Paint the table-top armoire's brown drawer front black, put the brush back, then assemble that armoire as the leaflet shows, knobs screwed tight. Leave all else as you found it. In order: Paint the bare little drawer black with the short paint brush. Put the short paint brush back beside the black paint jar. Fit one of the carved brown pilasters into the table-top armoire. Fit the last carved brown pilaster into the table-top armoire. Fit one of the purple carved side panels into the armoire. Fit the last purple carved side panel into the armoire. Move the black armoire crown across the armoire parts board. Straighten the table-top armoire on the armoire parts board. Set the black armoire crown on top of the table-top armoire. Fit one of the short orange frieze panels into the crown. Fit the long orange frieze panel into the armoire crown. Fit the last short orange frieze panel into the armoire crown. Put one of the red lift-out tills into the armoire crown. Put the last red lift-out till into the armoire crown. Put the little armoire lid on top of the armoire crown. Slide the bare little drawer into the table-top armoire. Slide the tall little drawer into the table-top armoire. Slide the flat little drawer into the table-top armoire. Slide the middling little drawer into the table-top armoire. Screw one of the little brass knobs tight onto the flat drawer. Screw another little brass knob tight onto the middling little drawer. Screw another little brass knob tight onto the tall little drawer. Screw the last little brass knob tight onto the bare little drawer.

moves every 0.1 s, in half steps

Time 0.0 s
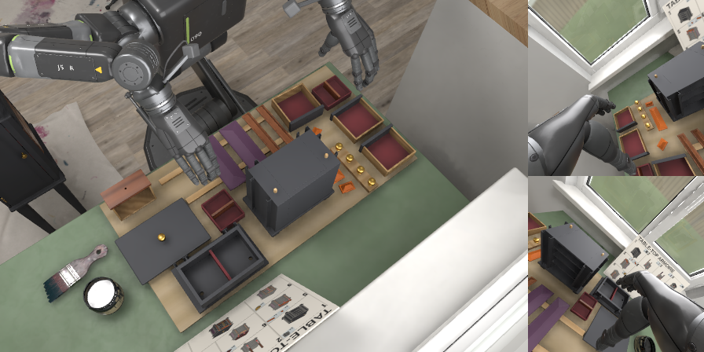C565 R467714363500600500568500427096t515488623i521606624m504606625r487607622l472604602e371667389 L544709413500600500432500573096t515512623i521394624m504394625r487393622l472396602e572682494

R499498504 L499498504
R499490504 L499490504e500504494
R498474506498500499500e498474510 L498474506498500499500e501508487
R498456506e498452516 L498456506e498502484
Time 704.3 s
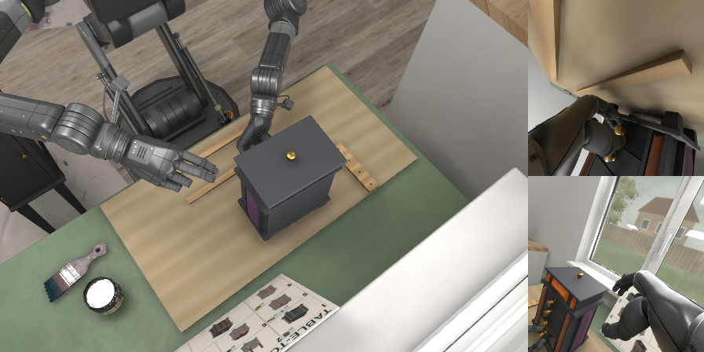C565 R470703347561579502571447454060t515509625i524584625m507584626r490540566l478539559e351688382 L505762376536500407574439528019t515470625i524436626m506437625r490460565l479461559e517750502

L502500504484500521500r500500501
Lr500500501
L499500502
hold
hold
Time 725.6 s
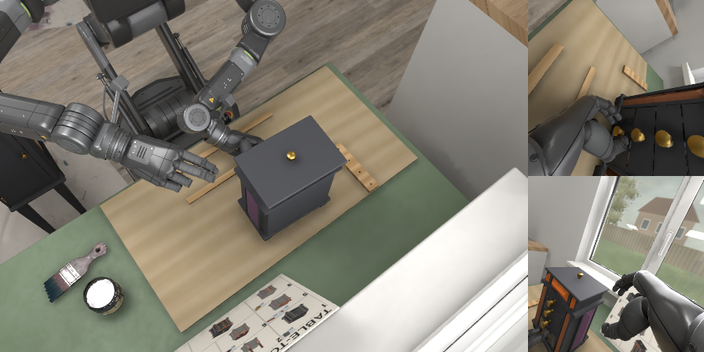C565 R470703347561579502571447454060t515509625i524584625m507584626r490540566l478539559e351688382 L505762376556521420442440444035t517477623i524427625m506426625r490460562l479461556e501727463

Lt491516500r500499503l500500502
Lr500500502
Lt497510500r500500502l500500502
Lt499507501
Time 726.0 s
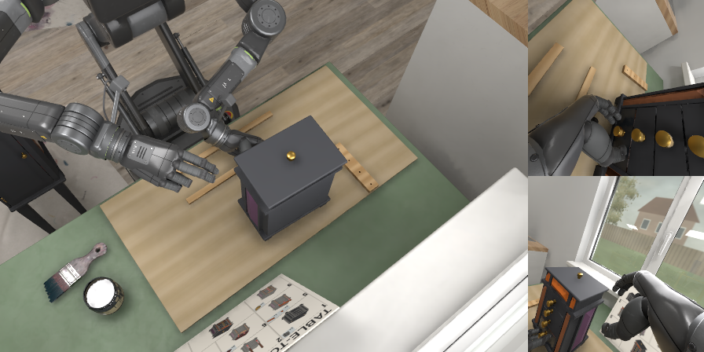C565 R470703347561579502571447454060t515509625i524584625m507584626r490540566l478539559e351688382 L505762376556521420442440444044t510486623i524427625m506426625r490460566l478461559e501727463

Lt500505501
Lt501504502l501500501
Lt502503501
L500496500t503503501
L491492516t504503501
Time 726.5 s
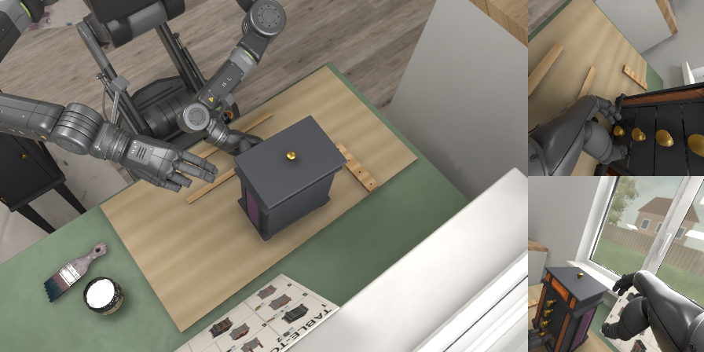C565 R470703347561579502571447453060t515509625i524584625m507584626r490540566l478539559e351688382 L504762376556521420442440444045t512486625i524427625m506426625r490460566l479461560e502727463

L479488534t505502501
L478488539498500506500t503495500
L486486532496502512500t501492499
L498488526491506526500
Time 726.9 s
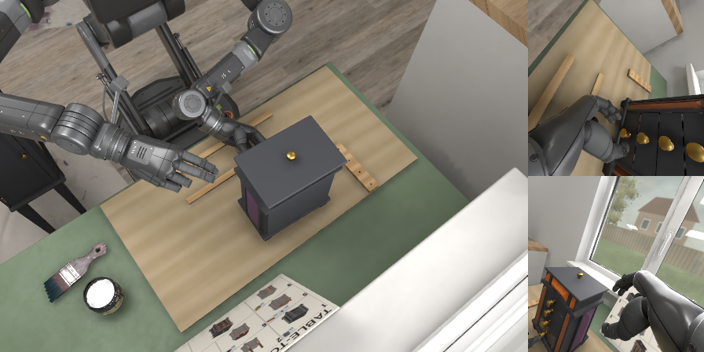C565 R470703347561579502571447454060t515509625i524584625m507584626r490540566l478539559e351688382 L501759382553523419445436446041t515482625i524427625m506426625r490460566l479461560e505728465

L505490524487510538500
L509486524482510549500
L511484526482510554500
L511482528482510557500
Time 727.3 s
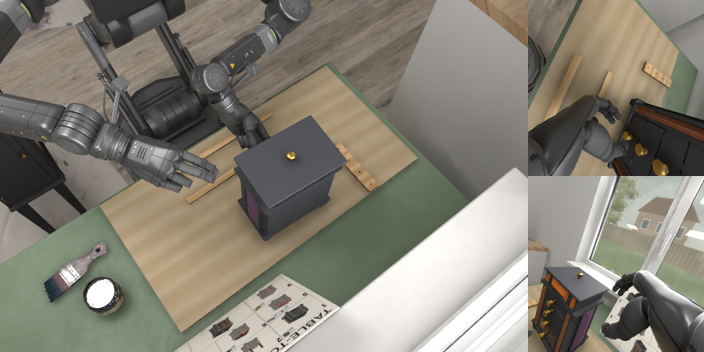C565 R470703347561579502571447454060t515509625i524584625m507584626r490540566l478539559e351688382 L502758387538529412469415458039t515480624i524427625m506426625r490460566l479461560e517731477

L513480530481510558500e544522574
L514478531482506559500e539522575
L515478529485504559500e532518570
L517474531487502560500
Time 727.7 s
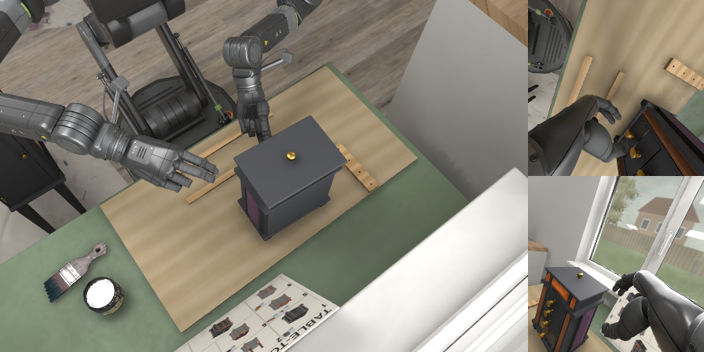C565 R470703347561579502571447454060t515509625i524584625m507584626r490540566l478539559e351688382 L504753393521532407508405469039t515480624i524427625m506426625r490460566l479461560e525735492

L519470532488500562500
L520466533491498561500
L522462537492496560500
L525458537496494555500
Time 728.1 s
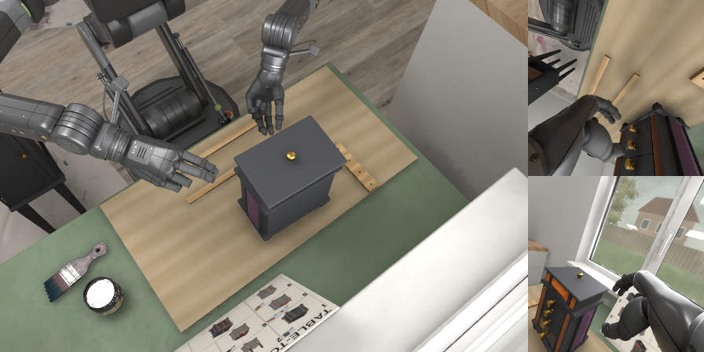C565 R470703347561579502571447454060t515509625i524584625m507584626r490540566l478539559e351688382 L508746400509533406548416475039t515480624i524427625m506426625r490460566l479461560e530736504

L526456535499492547500
L525464529500494533500
L523472523499498517500
L515484514500500507500
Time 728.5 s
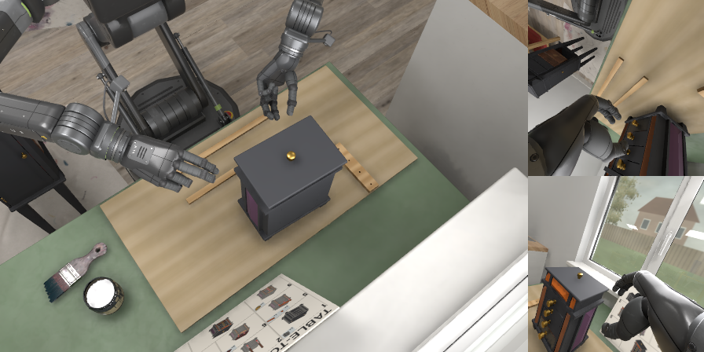C565 R470703347561579502571447454060t515509625i524584625m507584626r490540566l478539559e351688382 L513740405505535406565428477039t515480624i524427625m506426625r490460566l479461560e533735511

hold
hold
hold
hold
L487508485499492494500t500496500i500504500m500505500
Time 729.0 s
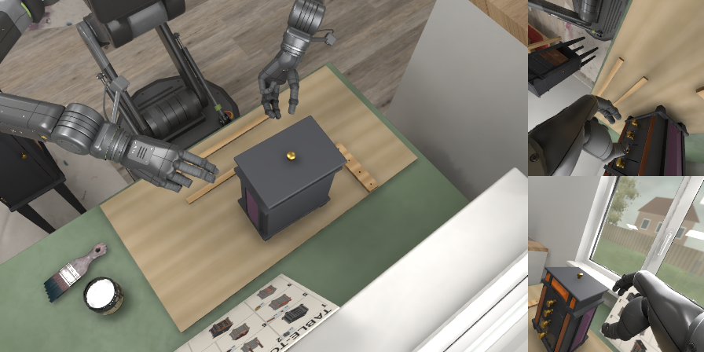C565 R470703347561579502571447454060t515509625i524584625m507584626r490540566l478539559e351688382 L513740405506535406566428477039t515480624i524427625m506426625r490460566l479461560e533735512

L474518465498484489500
L464524452496472482500t500496500i500504500m500505500
L459526449490462477500t500496500i500504500m500505500e457534447
L454528448481458475500i500504500m500505500e443546449
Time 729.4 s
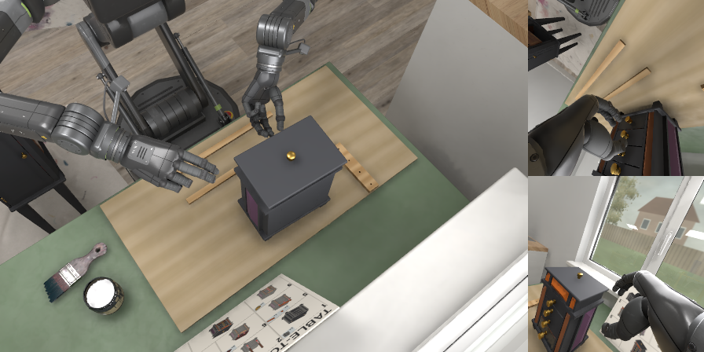C565 R470703347561579502571447453060t515509625i524584625m507584626r490540566l478539559e351688382 L506745394530528409558419495028t515475624i524432625m506433626r490460566l479461560e528739503

L456528449475460476500t500496500i500504500m500505500e437552454
L463526457473468479500t500496500i500504500m500505500e437548467
L471524463473474482500t500496500i500504500m500505500
L483518472477482487500t500496500i500504500m500506500
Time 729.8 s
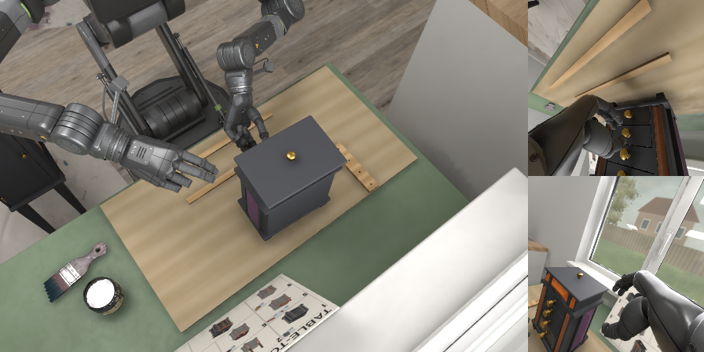C565 R470703347561579502571447454060t515509625i524584625m507584626r490540566l478539559e351688382 L500750385552506415545413522018t515471624i524437625m506439626r490460566l479461560e515749495

L493512480485490493500t500496500i500504500m500506500
L498506489492496497500t500496500i500504500m500506500
Lt500496500i500505500m500506499
Lt500496500i500505500m500506499
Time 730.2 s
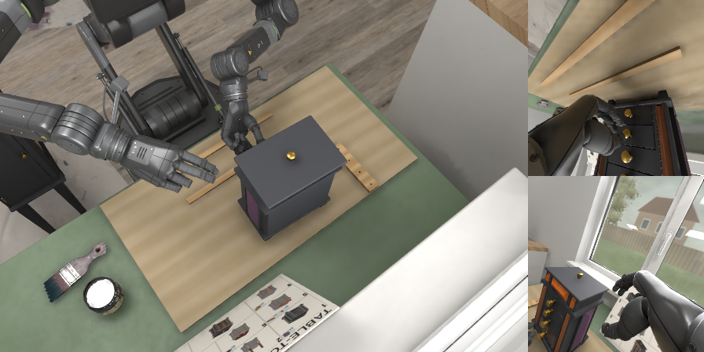C565 R470703347561579502571447453060t515509625i524584625m507584626r490540566l478539559e351688382 L499751383554500416543414527007t516466624i524442625m506447625r490460566l479461560e511751494

Lt500496500i500505500m500504500
Lt499496500i499505500
Lt499496500i499505500
Lt500495500
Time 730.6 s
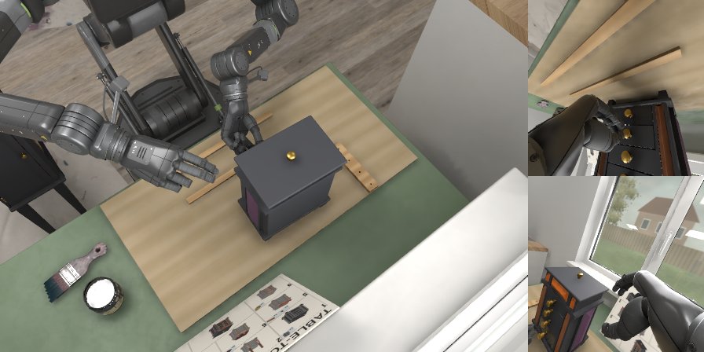C565 R470703347561579502571447454060t515509625i524584625m507584626r490540566l478539559e351688382 L499751383554500416543414527000t515462624i524448626m506450626r490460566l479461560e511751494

L504498498t500495500
L510498490t500499500
L515496484t501494498i500504499m500503498r500500499l500500499
L516496482t501489496i499506498m500506497r500500497l500500498
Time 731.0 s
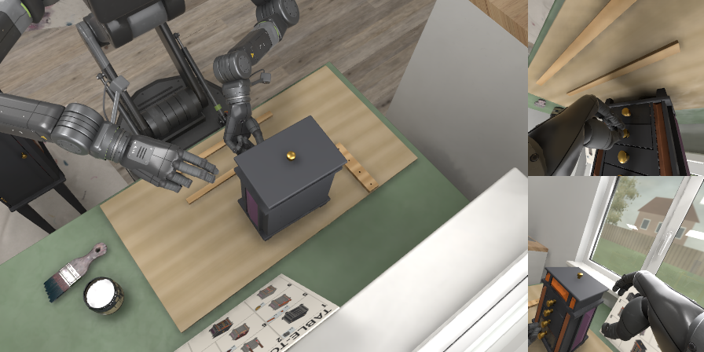C565 R470703347561579502571447453060t515509625i524584625m507584626r490540566l478539559e351688382 L502751380554500416543414527000t515459624i524450626m506450625r490460566l479461559e511750493

L512496487t502483493i498509496m499508495l501500497
Lt501492497i499504498m500504498r500500497
Lt500497499i499502500m500502500r500500497l501499497
Lt500495498m500502499
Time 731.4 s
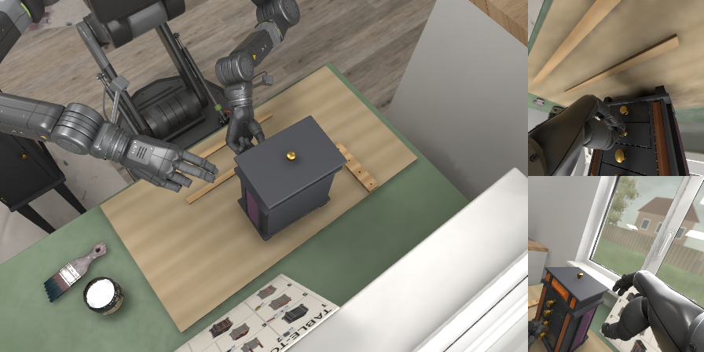C565 R470703347561579502571447454060t515509625i524584625m507584626r490540566l478539559e351688382 L502751379554500416543414527000t515459624i524450625m506451625r490460562l479461556e512749492

Lt501493498i498503499r500499497l500499498
L500498503
L488498519t500499499i500497500m500496500r500499500l500500501
L481498535t500512501i502484502m500489501r500501503l501501502
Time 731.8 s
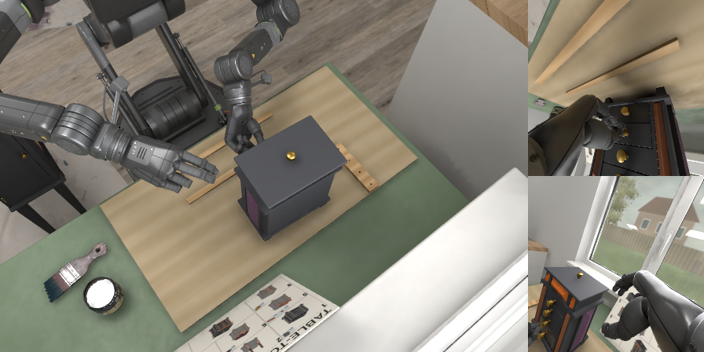C565 R470703347561579502571447453060t515509625i524584625m507584626r490540566l478539559e351688382 L501751381554501416543414527000t515458624i523448626m506449625r490459560l479460555e512750493

L489490544506506502500t500519501i502478501m500478501r500502504l501502503
L506478542512514504500t500520501i500482500m500481501l500501503
L523472545521524509500i499489499m500486500r500500502
L531468551526532515500i499496499r500500502
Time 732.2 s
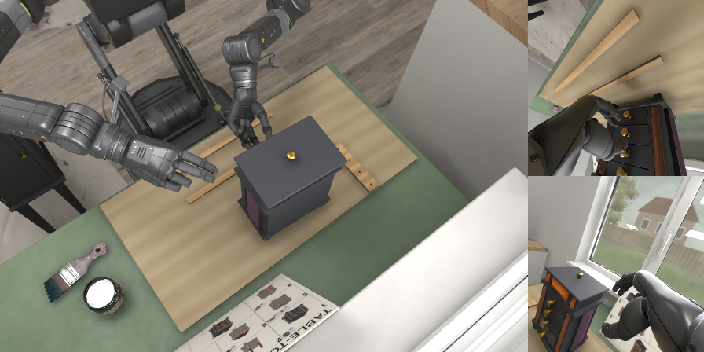C565 R470703347561579502571447454060t515509625i524584625m507584626r490540566l478539559e351688382 L502748390543512411549413512035t515478625i524428626m506428625r490460564l479462558e519747498

L535466557526540522500l500500501e567446544
L535468557523542525500r500499501
L537470553518538526500l500499501
L539470547512532524500
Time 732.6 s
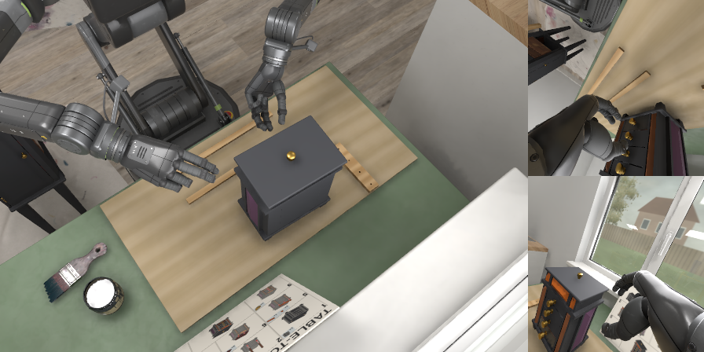C565 R470703347561579502571447454060t515509625i524584625m507584626r490540566l478539559e351688382 L509743401514531406562423484038t515480625i524427626m506427625r490460566l479461559e531736508

L535474539507522518500
L527478528503512510500
L513488515
L505494506
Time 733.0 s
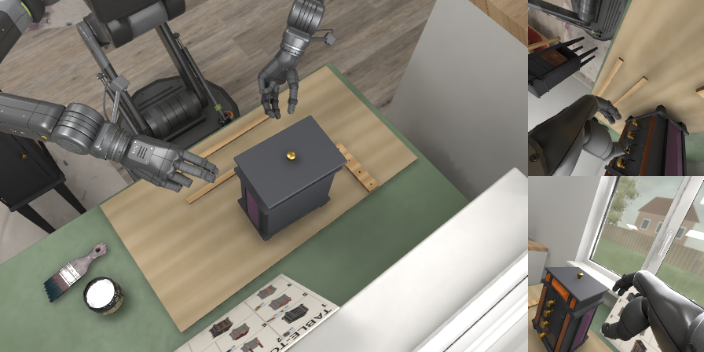C565 R470703347561579502571447454060t515509625i524584625m507584626r490540566l478539559e351688382 L513739406505534406565428477038t515480625i524427626m506427625r490459566l479461559e535733513

hold
hold
hold
hold
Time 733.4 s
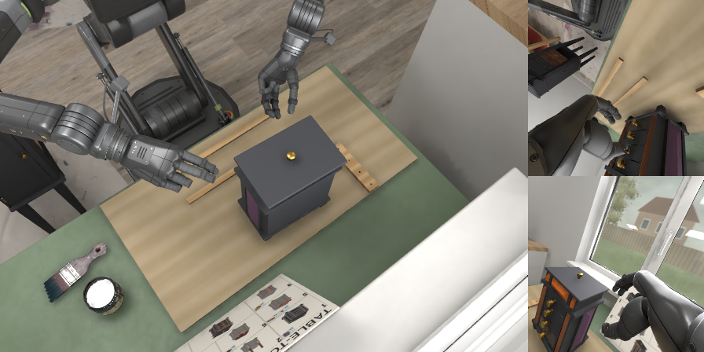C565 R470703347561579502571447454060t515509625i524584625m507584626r490540566l478539559e351688382 L513739405505534406565428477038t515480625i524427626m506427625r490459566l479461559e535733513

hold
hold
hold
hold
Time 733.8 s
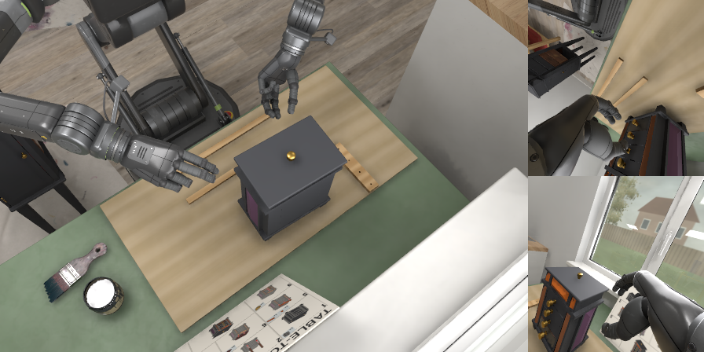C565 R470703347561579502571447454060t515509625i524584625m507584626r490540566l478539559e351688382 L513739405505534406565428477038t515480625i524427626m506427625r490459566l479461559e535733513

done
